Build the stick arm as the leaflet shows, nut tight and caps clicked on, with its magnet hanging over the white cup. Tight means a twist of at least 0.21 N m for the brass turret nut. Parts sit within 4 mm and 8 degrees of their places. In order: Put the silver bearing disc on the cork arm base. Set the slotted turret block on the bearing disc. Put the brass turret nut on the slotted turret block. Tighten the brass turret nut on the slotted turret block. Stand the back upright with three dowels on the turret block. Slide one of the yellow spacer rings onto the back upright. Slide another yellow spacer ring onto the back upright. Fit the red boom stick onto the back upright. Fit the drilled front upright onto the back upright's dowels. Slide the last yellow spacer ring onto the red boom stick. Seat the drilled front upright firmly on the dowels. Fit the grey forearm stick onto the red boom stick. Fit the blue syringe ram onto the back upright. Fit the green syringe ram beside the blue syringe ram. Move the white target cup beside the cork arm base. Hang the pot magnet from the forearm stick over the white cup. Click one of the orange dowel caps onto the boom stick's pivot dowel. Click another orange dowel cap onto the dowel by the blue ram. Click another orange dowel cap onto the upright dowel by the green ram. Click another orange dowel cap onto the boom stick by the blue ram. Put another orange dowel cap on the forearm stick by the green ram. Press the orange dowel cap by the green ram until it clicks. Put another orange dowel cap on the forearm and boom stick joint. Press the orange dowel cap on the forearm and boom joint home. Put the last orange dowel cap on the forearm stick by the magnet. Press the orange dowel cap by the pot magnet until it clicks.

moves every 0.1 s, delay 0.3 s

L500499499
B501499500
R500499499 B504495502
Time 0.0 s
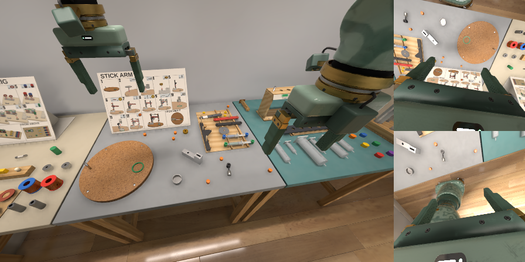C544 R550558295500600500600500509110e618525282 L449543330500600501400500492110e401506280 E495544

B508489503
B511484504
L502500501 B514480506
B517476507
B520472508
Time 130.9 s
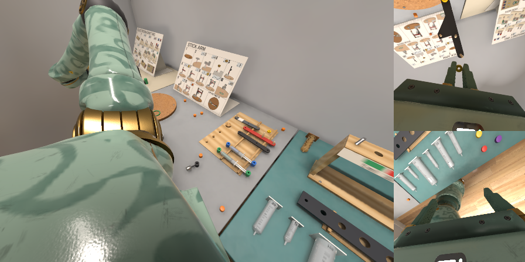C546 R573557203500600500541500409110e586523135 L419561411561518577437451561015e446513353 E566546

L500500500
hold
hold
hold
hold
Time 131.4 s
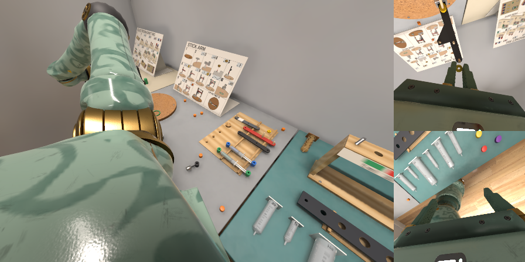C546 R573557203500600500541500409110e586523135 L418563412562522575440451563015e445517354 E566546

hold
hold
hold
hold
hold
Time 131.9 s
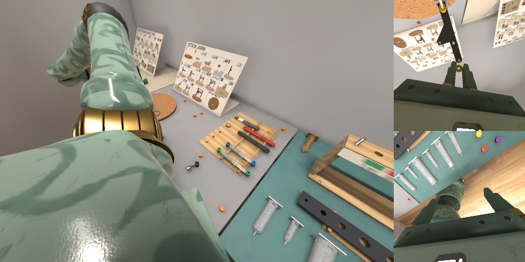C546 R573557203500600500541500409110e586523135 L418563412562522575440451563015e445517354 E566546

hold
hold
hold
hold
hold
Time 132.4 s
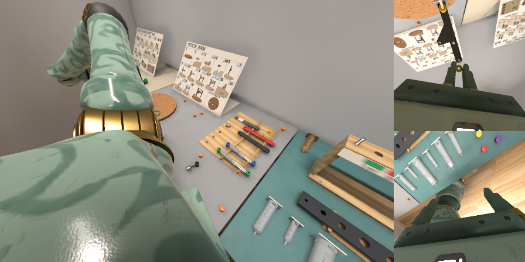C546 R573557203500600500541500409110e586523135 L418563412562522575440451563015e445517354 E566546

hold
hold
hold
hold
hold
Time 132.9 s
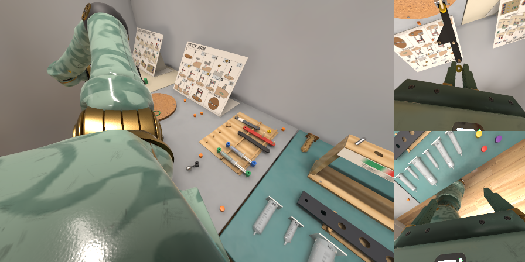C546 R573557203500600500541500409110e586523135 L418563412562522575440451563015e445517354 E566546

L499505503500499500500
L498510505
L498507504
hold
L500500500500499500500
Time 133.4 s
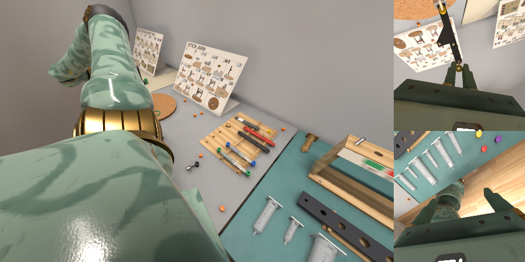C546 R573557203500600500541500409110e586523135 L418565412562522576440451563015e445518354 E566546

hold
hold
L499499499
L500499500
hold
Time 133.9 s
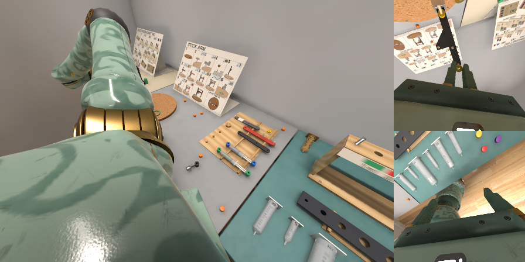C546 R573557203500600500541500409110e586523135 L417566413561522576439451562015e445519355 E566546

L502499502
L503499503
L503500503
L503500503
L503499503
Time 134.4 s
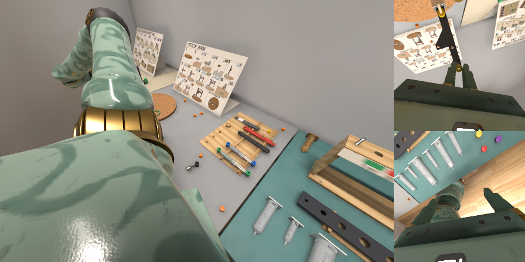C546 R573557203500600500541500409110e586523135 L418566414561522576439451562015e445519355 E566546

L504500503
L504500504
L503499503
L503499503
L504499503
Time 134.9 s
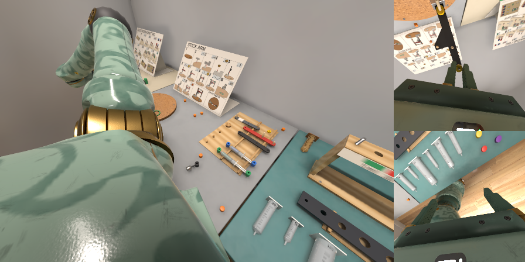C546 R573557203500600500541500409110e586523135 L420566416561521576439451562015e446519355 E566546

L504499503
L503500503
L503500504
L503500504
L503499503
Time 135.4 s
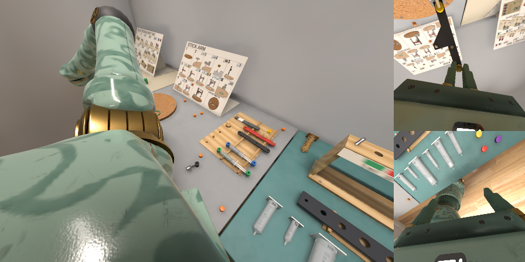C546 R573557203500600500541500409110e586523135 L422566418561522576439451563015e448518355 E566546

L504499503
L504500503
L503500503
L502499502
L501499501
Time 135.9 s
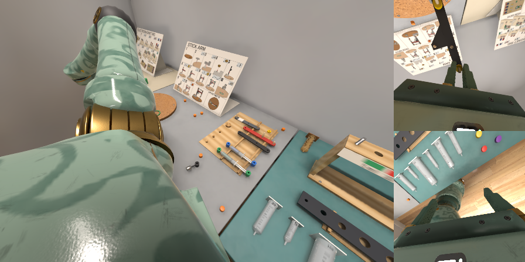C546 R573557203500600500541500409110e586523135 L424566420561522576439451563015e449518356 E566546

hold
hold
hold
L500499500500500500510
L500499500500500500508
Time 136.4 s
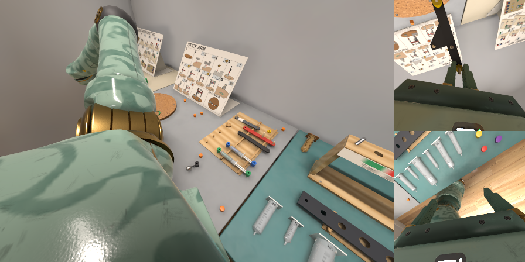C546 R573557203500600500541500409110e586523135 L425566421561522576439451563015e450518356 E566546

hold
L499500499
hold
hold
hold
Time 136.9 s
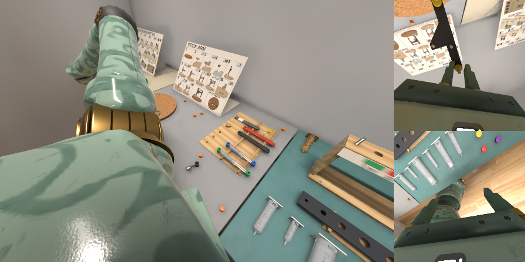C546 R573557203500600500541500409110e586523135 L425566421561522576439451563023e450518356 E566546

hold
hold
L496500496
L491500492
L487500487
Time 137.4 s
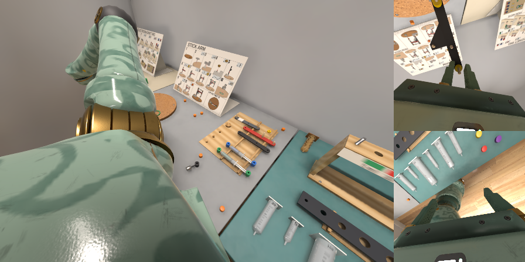C546 R573557203500600500541500409110e586523135 L425566420561522576439451563023e450518356 E566546

L484499484
L485495483
L489490484499501501500
L494483487498501501500
L498476492499501500510
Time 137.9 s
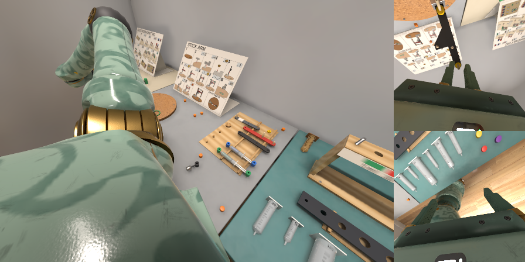C546 R573557203500600500541500409110e586523135 L419566414561522576439451562023e446519355 E566546

L501469500
L501464506501500500500
L501465507
L502470506501500499500
L501479505
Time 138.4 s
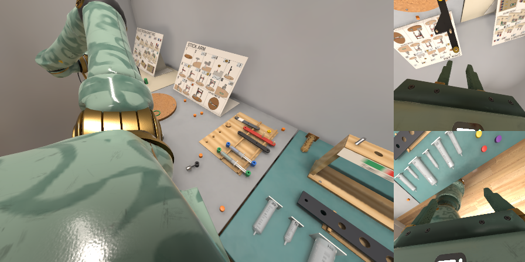C546 R573557203500600500541500409110e586523135 L417553411562523575440451564033e446512352 E566546

L500487503
L500493501501499500500
hold
hold
hold
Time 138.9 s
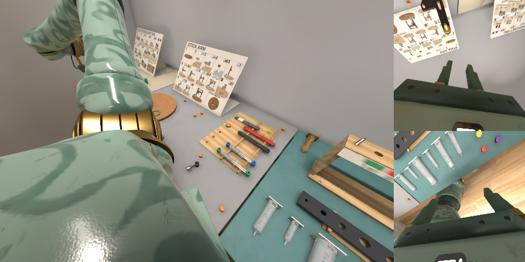C546 R573557203500600500541500409110e586523135 L417541413562522576440451563033e448506350 E566546

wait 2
R499497499 L499498499
R499490499e496490498 L498491499500500499500e495488496
R499482499e494481498 L498483499e492476493
R498476499500500499500e492476498 L498476499e493470492
R498475499e493476499 L499474499e495471492
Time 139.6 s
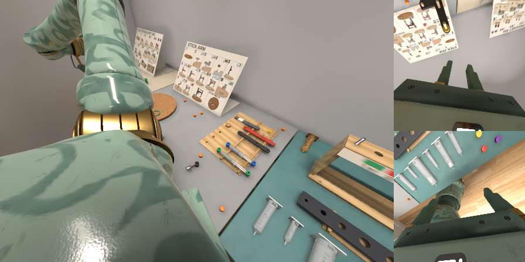C546 R573556203500600500541500409110e586523135 L417541413561521576439451562033e448505350 E566546

R500478500e494479499 L500478500e496475494
R501482500e494481498 L501482500e496477495
R501483500e494481498 L500483500e496477495
R500484500e494481498 L500483500e495476495
R501489501e495483498 L501488500e494478496
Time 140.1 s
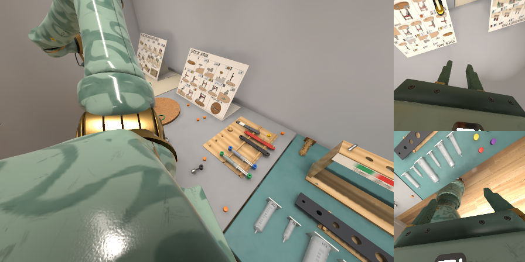C546 R577554205501600500541500409110e587521137 L421539415561521576439451562033e450501348 E566546

R501496501500500501500 L501495500500500501500e496487497
R500500500
L501500500
hold
hold
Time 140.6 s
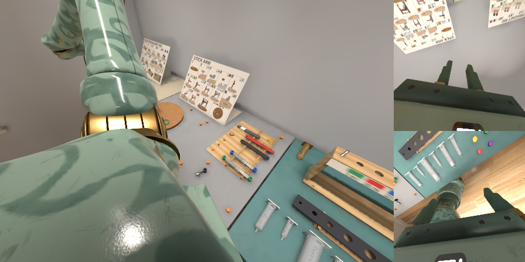C546 R582558207500600500541500409110e589522138 L426542417561521576439451562033e452500347 E566546

L499499500 B499502500
B497508499
B493517498
B490524497
B489529496
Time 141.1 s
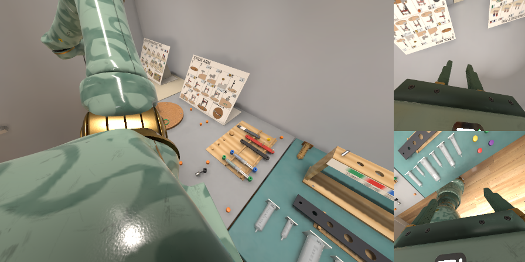C546 R582557207500600500541500409110e588522138 L426542417561521576439451562033e451499347 E566546

B488530496
B489527496
B492520497
B496511499
hold
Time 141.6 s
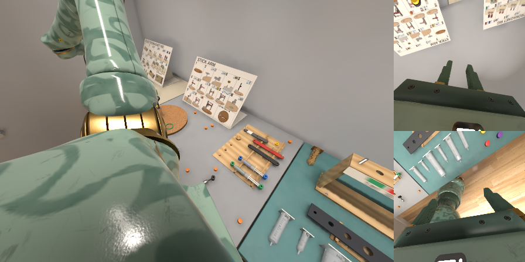C546 R582557207500600500541500409110e588522137 L426542417561521576439451562033e451499347 E566546

hold
hold
hold
hold
hold
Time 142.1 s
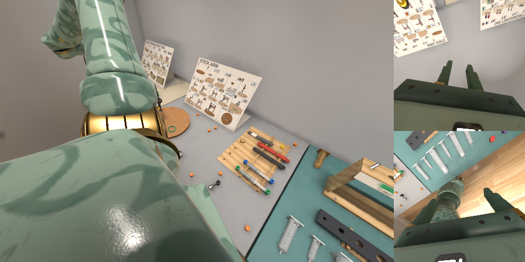C546 R582557207500600500541500409110e588522138 L426542417561521576439451562033e451499347 E566546

L502502498501499495500
L504507497502498490500
L508511495504497484500
L511514494505496479500
L516516492505494473500
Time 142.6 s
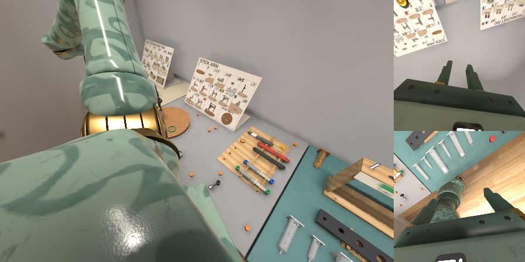C546 R582557207500600500541500409110e588522138 L426542417561519577438452562033e451499347 E566546

L520519491504493469500
L523519490503493468500
L524519489502492468500
L526519488500492467500
L528518489499492468500
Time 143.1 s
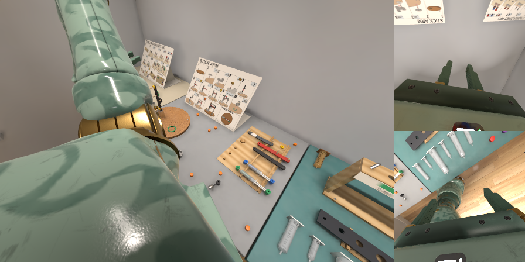C546 R582557207500600500541500409110e588522138 L434550413555487583417480552033e442501344 E566546

L530517489497492468500
L532517488495493468500
L534519488493494468500
L535520489491494469500
L538520490489495469500
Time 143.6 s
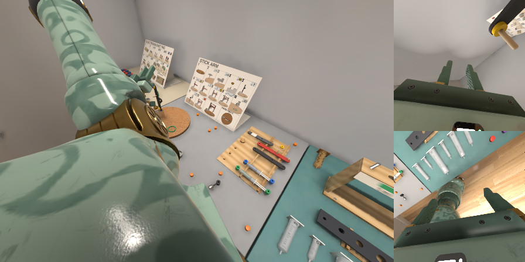C546 R582557207500600500541500409110e588522137 L449561407523462590414535537033e430511343 E566546

L540521491488496469500
L544521493487496469500
L547520495486496470500
L550520496486496470500
L553520496486496470500
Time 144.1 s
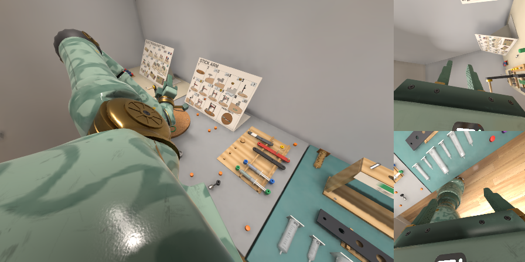C546 R582557207500600500541500409110e588522138 L469572402493475597448583517033e426530347 E566546

L555520495486495470500
L557520493486494470500
L556521490486492471500
L554522488486490471500
L551523485486488472500
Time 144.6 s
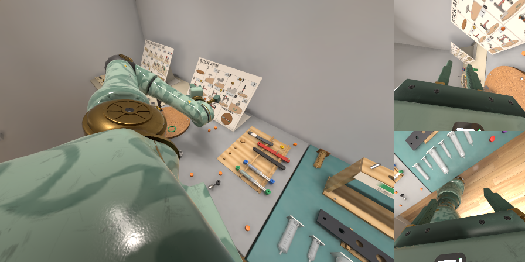C546 R582557207500600500541500409110e588522137 L494582400481506598496600493033e444545358 E566546

L549523481486486472500e549504503
L547521478487484473500e547502500
L546519476488482474500e545503497
L546517473488481475500e542501495
L546515471489479476500e542502492
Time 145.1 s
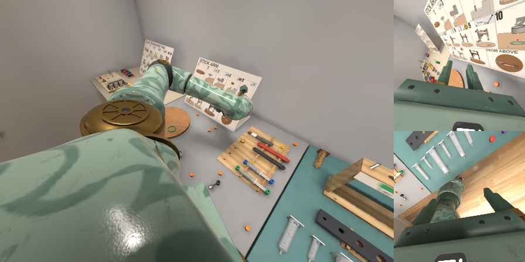C546 R582557207500600500541500409110e588522137 L526595392476546586556578474033e473550364 E566546

L545514470490477477500e542504489
L544514469490477479500e539503487
L544513467491476480500
L544511466491474481500
L543512465491473482500
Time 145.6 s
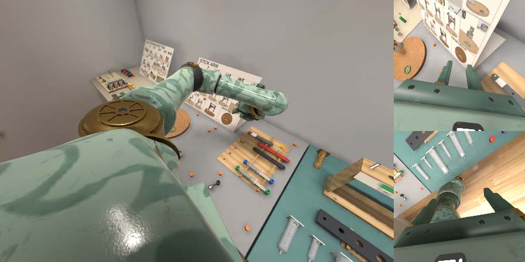C546 R582557207500600500541500409110e588522138 L552604378475573563592539492033e497551360 E566546

L541512465492472483500
L538513465493473485500
L534515467493474487500
L525516473494478491500
L517514480496482494500
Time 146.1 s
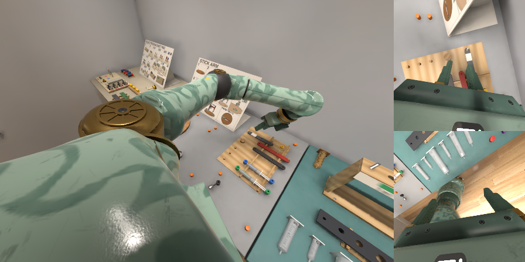C546 R582558207500600500541500409110e588522138 L576611359478590537593508536033e517553350 E566546

L511511487498487496500
L506507492498492497500
L502503496
hold
hold
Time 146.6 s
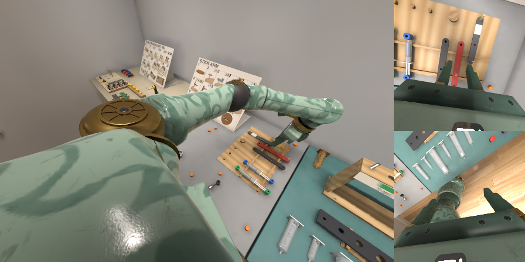C546 R582558207500600500541500409110e588522138 L589619346481596520572500569033e528557340 E566546

hold
hold
hold
L499500501
hold
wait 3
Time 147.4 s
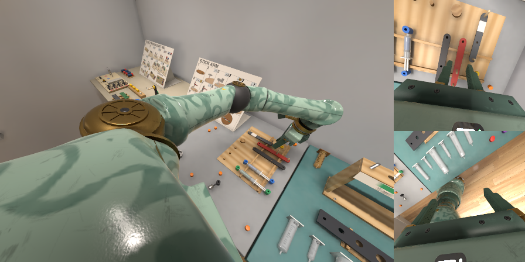C546 R582558207500600500541500409110e588522137 L590620345482597518571500571033e528557340 E566546

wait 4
L499515499
L499529499501500500500
L499527500
L499516500
L499510499
L499508500
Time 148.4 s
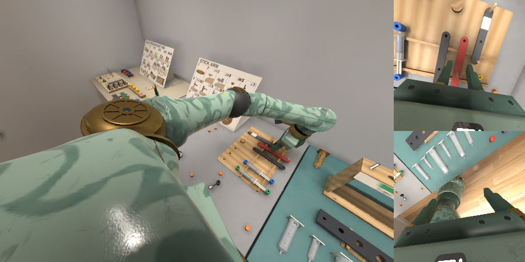C546 R582558207500600500541500409110e588522137 L590628345481596519571500571033e529561338 E566546

L500506500
L500504500
hold
hold
L500499500500500500466
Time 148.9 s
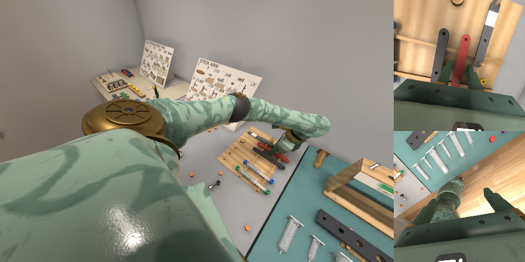C546 R582558207500600500541500409110e588522137 L590633345482596519571500571033e529564336 E566546

hold
hold
hold
hold
hold
